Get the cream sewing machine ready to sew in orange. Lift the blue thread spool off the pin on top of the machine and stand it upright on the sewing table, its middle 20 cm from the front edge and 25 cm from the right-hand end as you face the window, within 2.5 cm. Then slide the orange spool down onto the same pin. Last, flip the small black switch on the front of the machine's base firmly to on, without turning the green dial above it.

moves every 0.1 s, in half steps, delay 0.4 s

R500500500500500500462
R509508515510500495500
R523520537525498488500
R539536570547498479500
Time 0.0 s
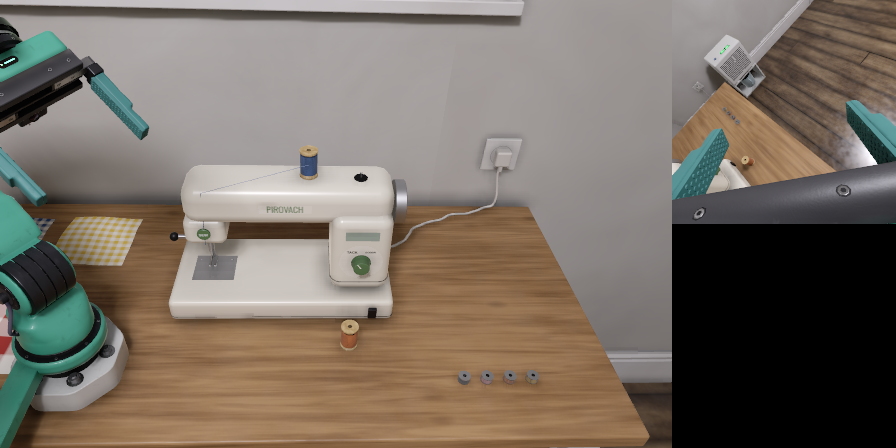C538 R445571362570559459440517422110

R555550599566498473500
R564560618584502474500
R569564628597508477500
R569566630605514485500
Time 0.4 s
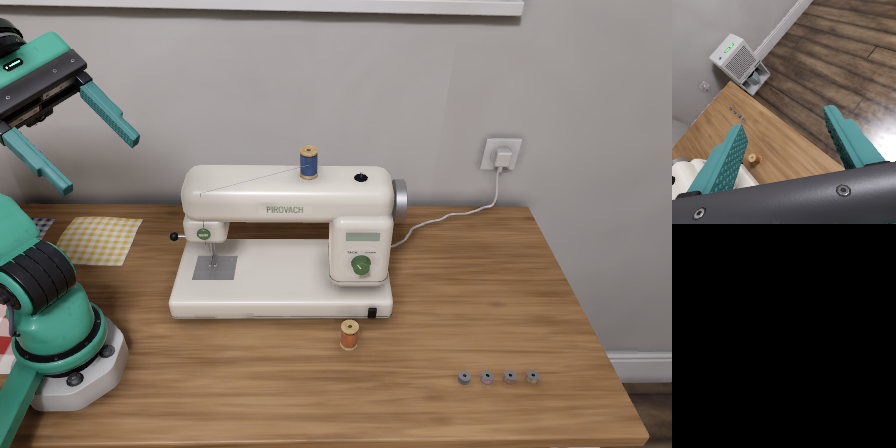C538 R447573366573559465442527423072

R565564628608522493500
R563564624610528501500
R558562620611534507500
R558560618609538513500
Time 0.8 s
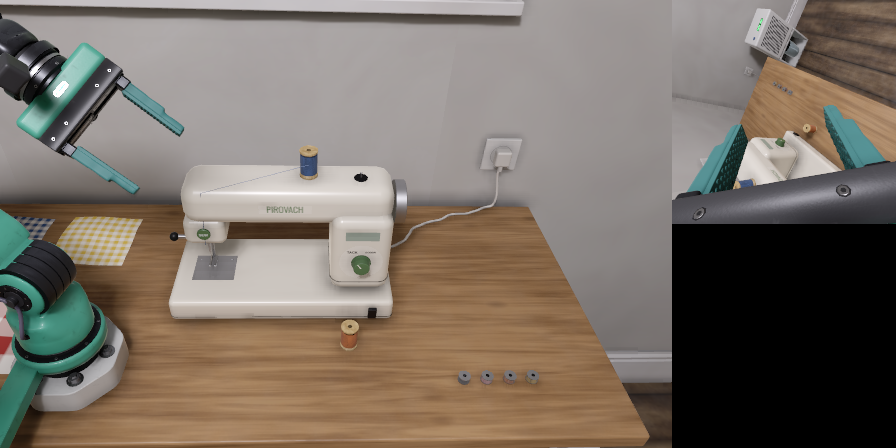C538 R457582383580559490446565447072

R558560618610542519500
R558562618608544525500
R560562620608546529500
R560566622604548533500
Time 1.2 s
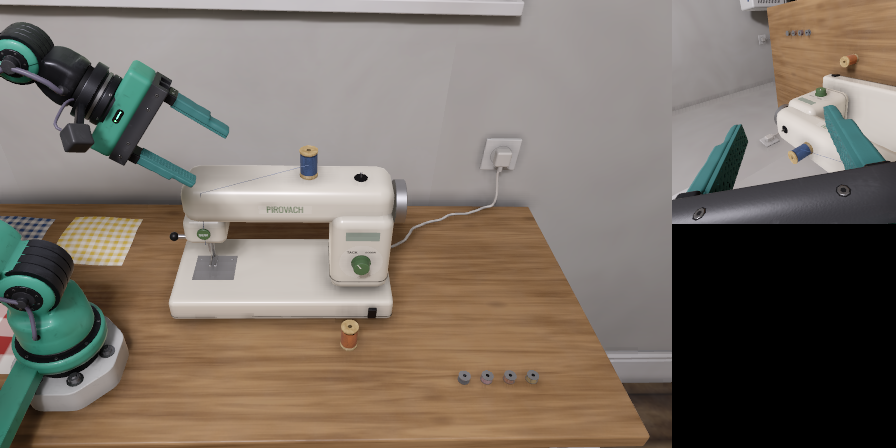C538 R466591401580559511441580499072

R563566624601548537500
R563568626597548540500
R558562616585544536500
R549552599570536531500
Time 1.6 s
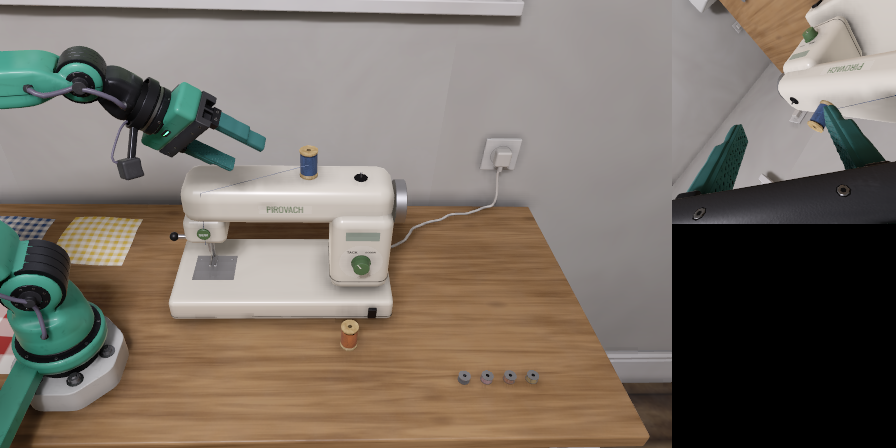C538 R476601418576559526438557553072

R535536570548526523500
R519522543
hold
R503504510506502502500
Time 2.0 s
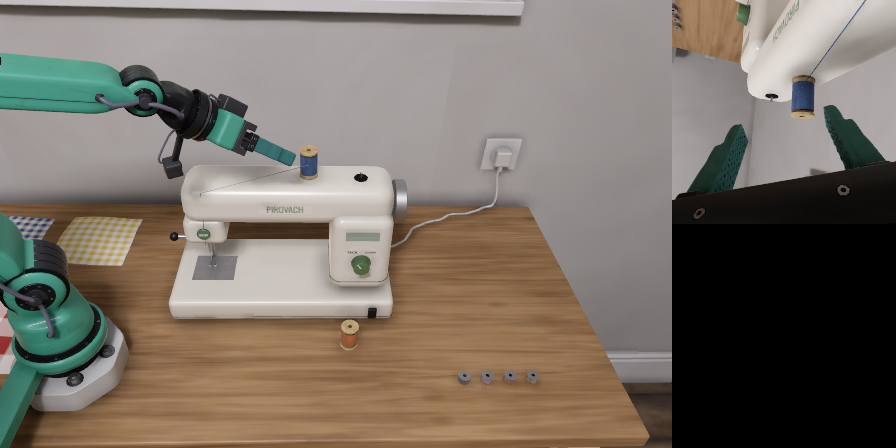C538 R485610435572559536447514584072

hold
hold
R502502502500500500486
R515514507
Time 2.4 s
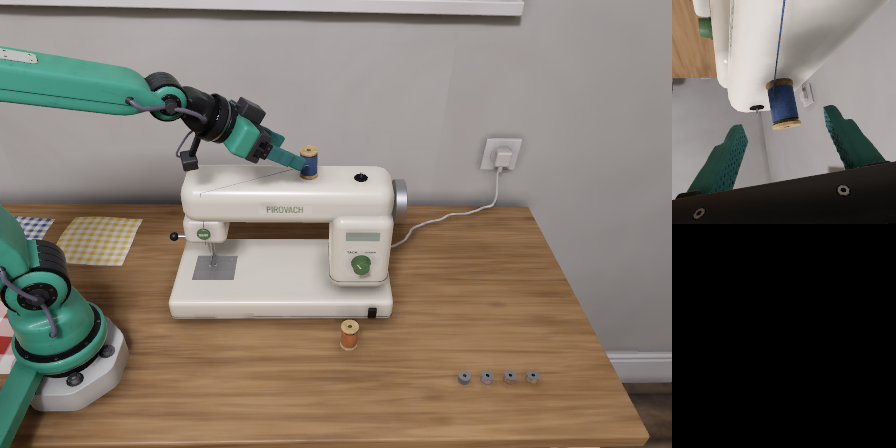C538 R487613440571559538452500588072

R529528512
R541538517
R543540519
R541536519
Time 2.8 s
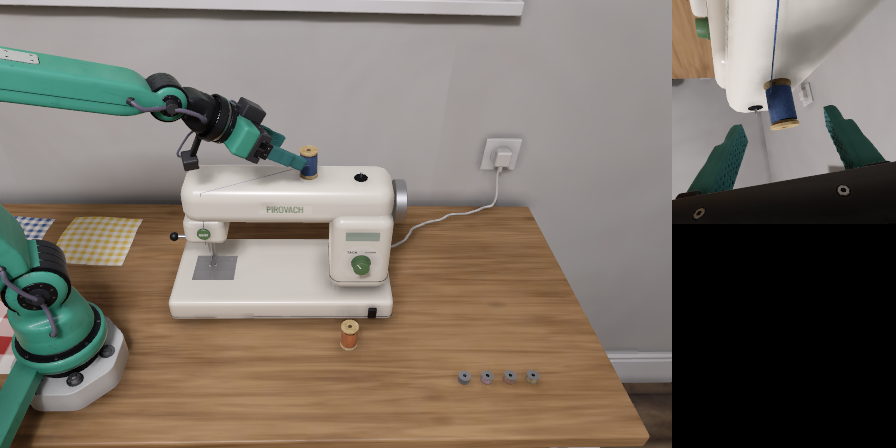C538 R488613441571559539452500588058

R535530518
R525522512
hold
hold
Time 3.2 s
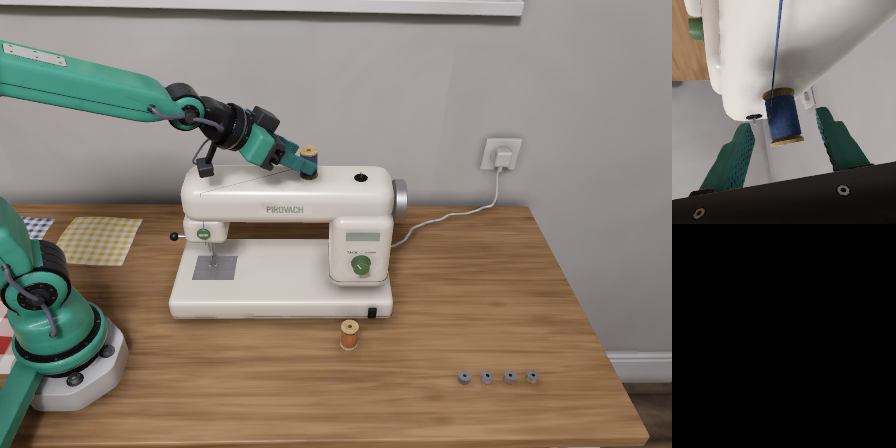C538 R494619444571559538453500588058

R502502502500500500460
R500500500500500500460
R500500500500500500460
R500500500500500500460
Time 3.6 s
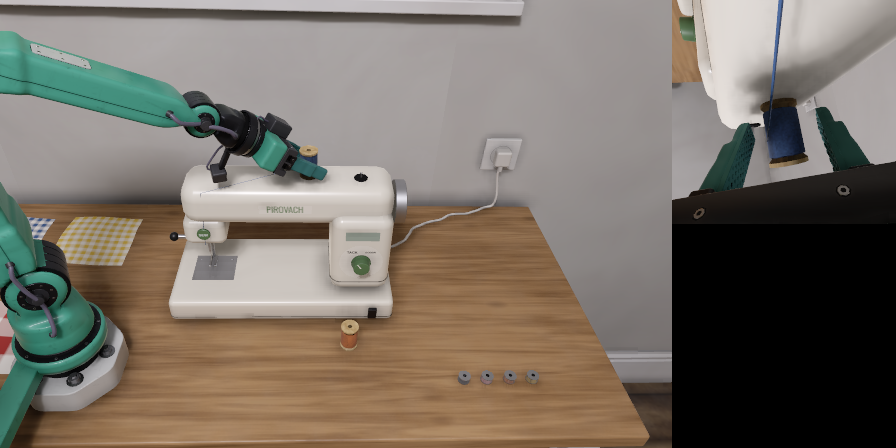C538 R497621445571559538453500588058

R500500500500500500469
hold
R500498500
R500486500
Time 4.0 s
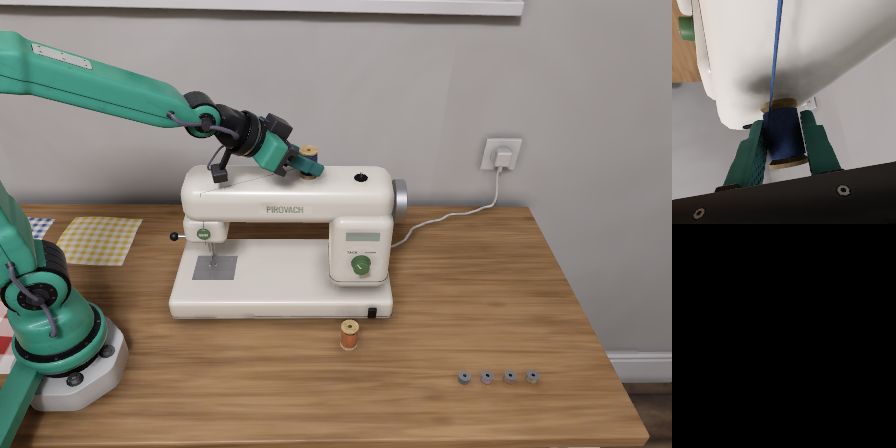C538 R497621445571559538453500588031

R500470500
R500456500
R500448500
R500446500
R500450500
R500464500
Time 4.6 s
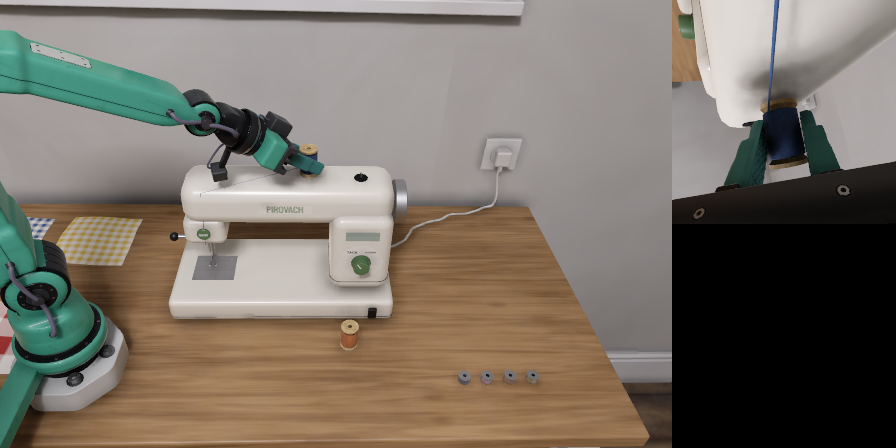C538 R497619445571559538453500588031

hold
hold
hold
hold
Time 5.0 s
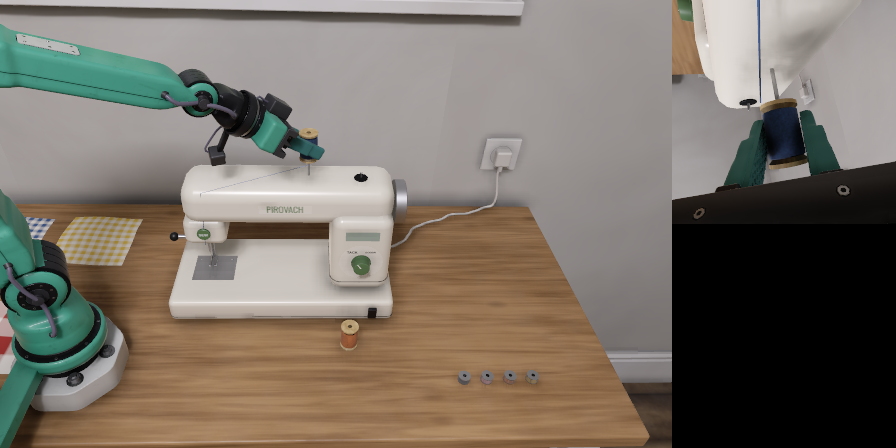C538 R497612445571559538453500588031

hold
R521496485500506500500
R544492465500514500500
R572486435500522500500
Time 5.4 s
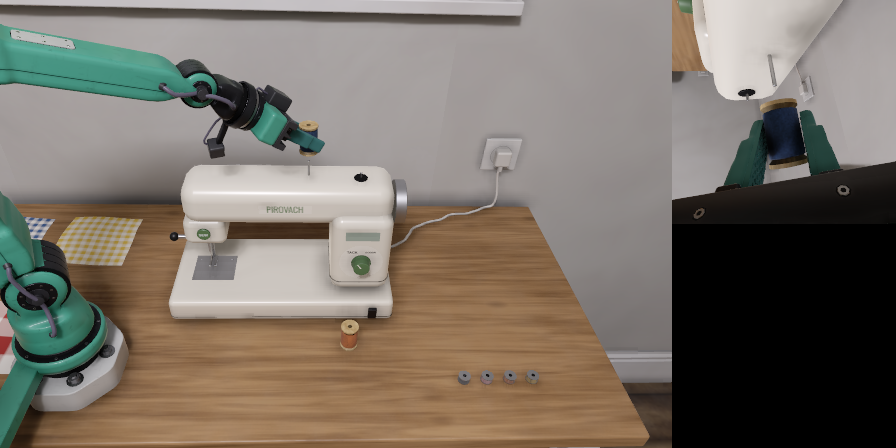C538 R497610445571559538453500588031

R590486412500528500500
R601502395500532500500
R607522389500532500500
R605550391500530500500
R601570399500528500500
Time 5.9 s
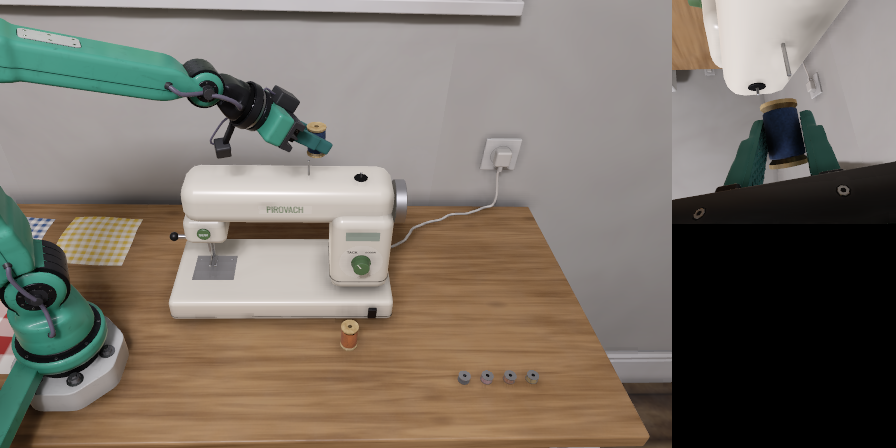C538 R503609440574559534459500591031

R596590409500524500500
R593602420500520498500
R589612430500518498500
R586620440500514498500
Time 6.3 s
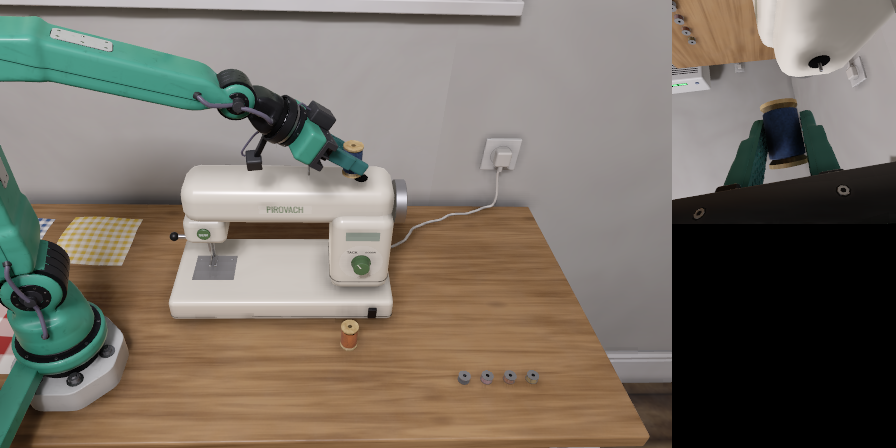C538 R519612425578559521474500596031

R585624450500512500500
R583628458500510500500
R584628466500508500500
R582630474500506500500
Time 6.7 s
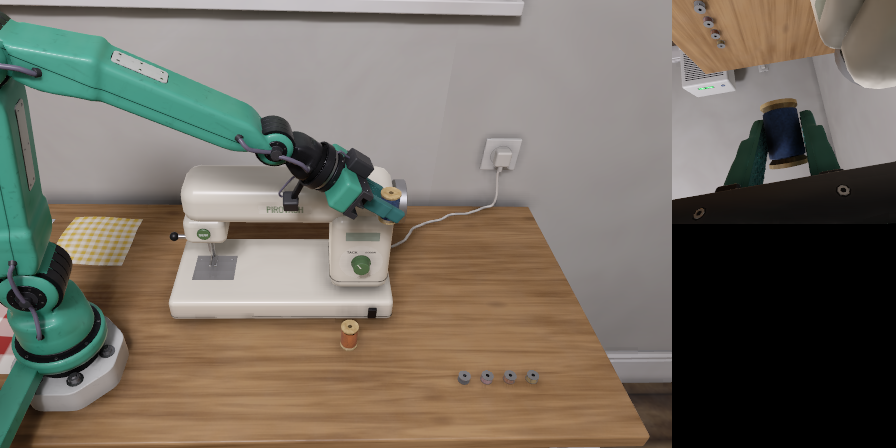C538 R533627413580559513484500599031

R585630484
R586630492
R588628502
R589626512
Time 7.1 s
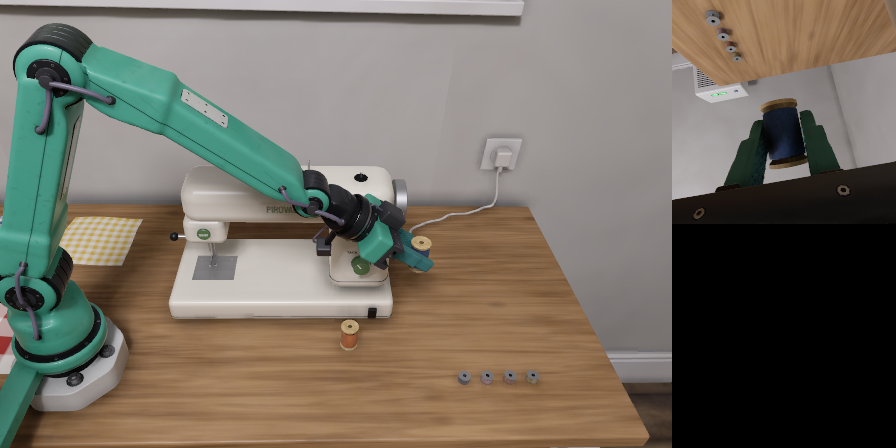C538 R546645407580559509489500599031

R588622522
R584618530500496498500
R566602530
R544584523
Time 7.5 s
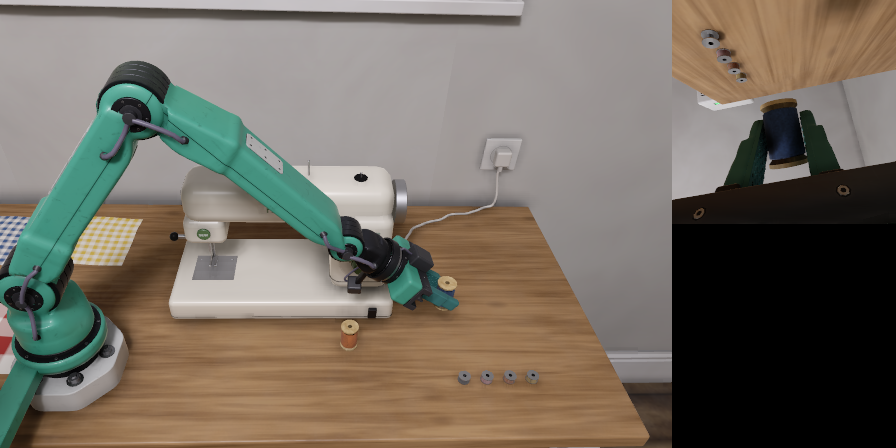C538 R559665406580559507491500600031

R523562514500498500500
R511546509
R504528506
hold
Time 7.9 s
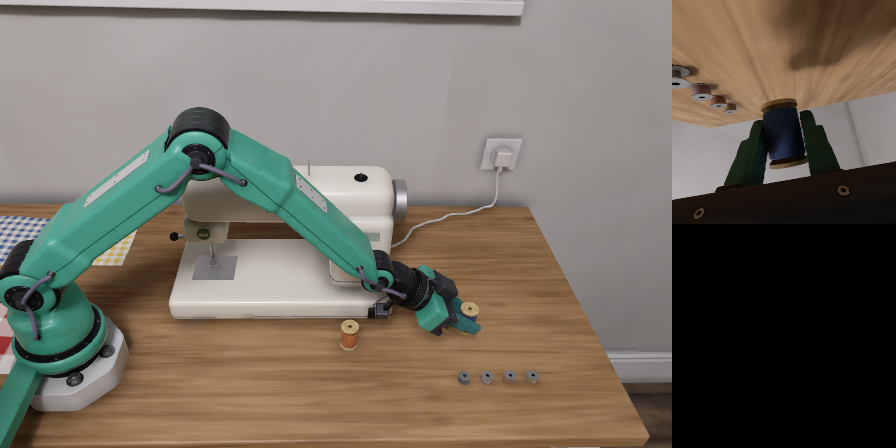C538 R571682409580559508490500599031

R500506502
hold
hold
hold
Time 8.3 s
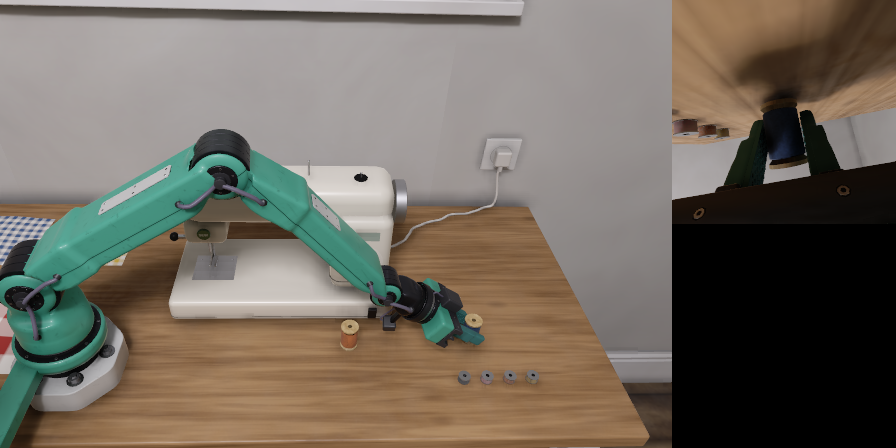C538 R573689411580559509489500599031

R500502500500500500517
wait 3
R498496500500500500525
R488480499
R474460498
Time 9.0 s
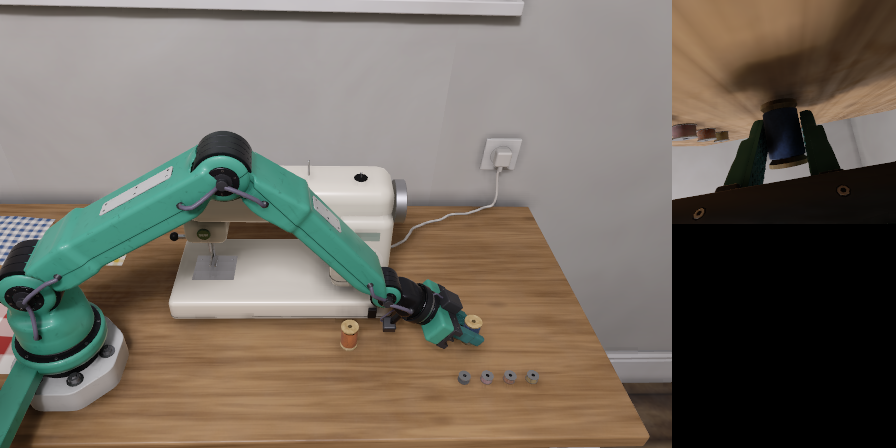C538 R573689411580559509489500599043

R453434491500500502500
R435416484500502506500
R418404475499502508500
R407404466499504510500
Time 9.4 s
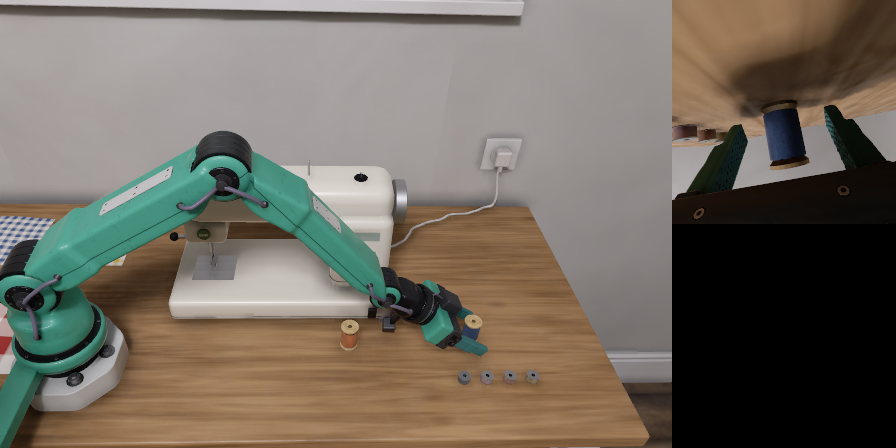C538 R572688411580559509489500599073

R393414461499504510500
R381430460499506510500
R369454467499504510500
R362480477499502510500
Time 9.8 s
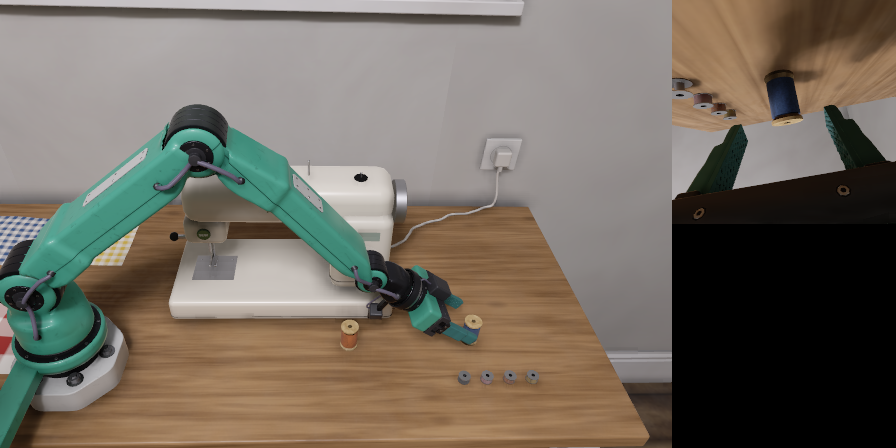C538 R562676408579561508490500599073

R359508492499500510500
R360532503499496508500
R365552517501494508500
R373564525500492506500
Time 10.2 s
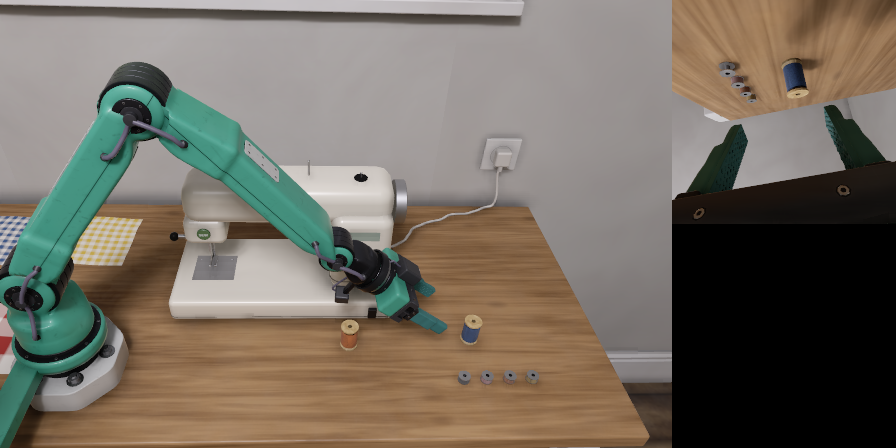C538 R545665403576565506492500600073

R396560527500492506500
R419552522
R449534515500494504500
hold
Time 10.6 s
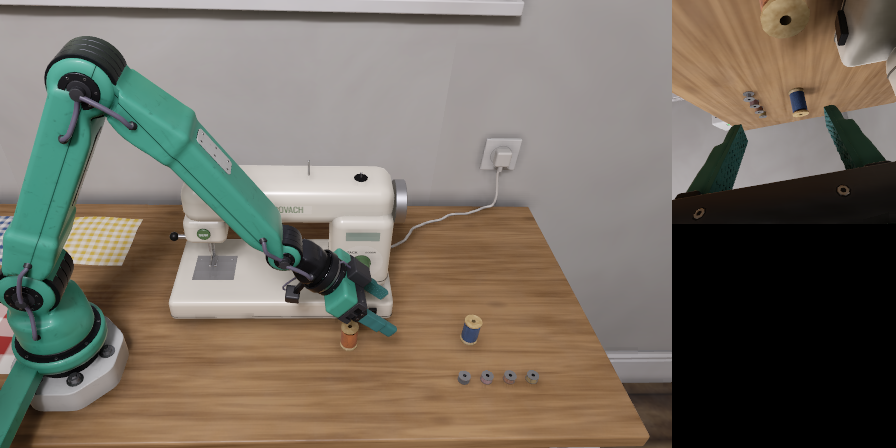C538 R524670404573568507490500600073

hold
hold
hold
R500500500500500500500
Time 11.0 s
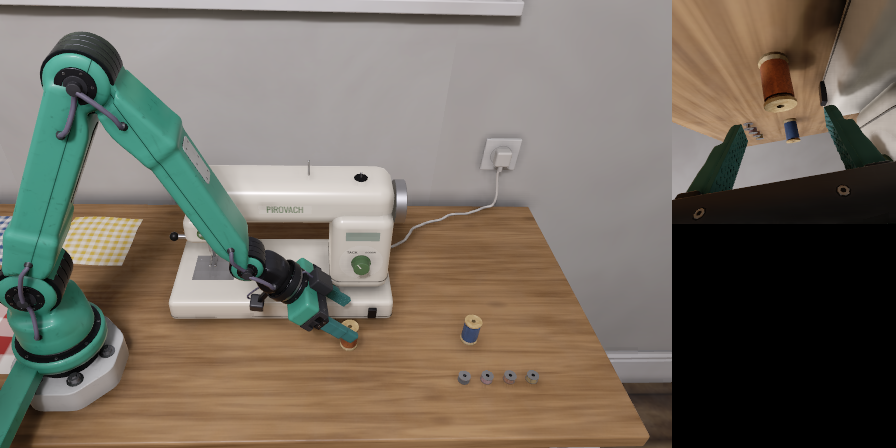C538 R512677407572569510487500599073

R502502500500500500490
R510516499500500496500
R518534499501500492485
R524548496501502490500
R526554496501502488500
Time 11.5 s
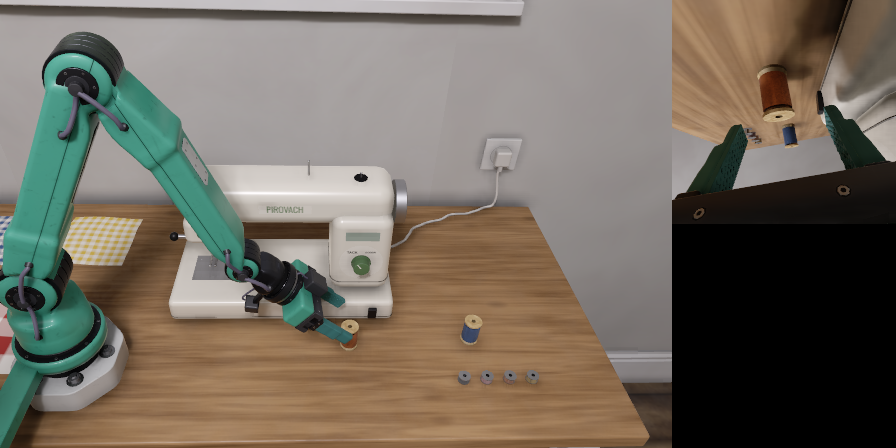C538 R511678407571569510486500599073

R522550499501502490500
R516542499501500490500
R510528499
hold
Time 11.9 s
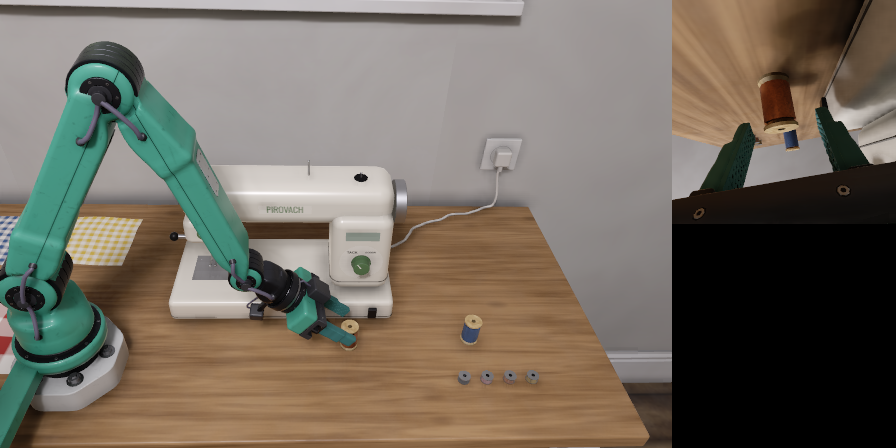C538 R514683407574566510487500599058

hold
R500502500500500500460
R500502500500500500460
R500500500500500500460
